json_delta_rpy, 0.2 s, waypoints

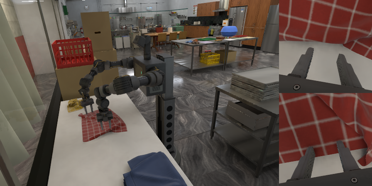R 607 -101 815, -4 13 -99, 94 33 0, 43. L 496 294 868, 1 0 -100, -100 -3 -1, 46. Base. Camera 553 1417 1604, -26 -88 -40, -95 30 -5

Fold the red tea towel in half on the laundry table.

{"right": {"position": {"x": 0.3, "y": -0.9, "z": -3.2}, "rotation": {"roll": 0.0, "pitch": 0.1, "yaw": 0.0}, "grip": 0.32}, "left": {"position": {"x": 0.6, "y": 0.0, "z": -0.6}}}
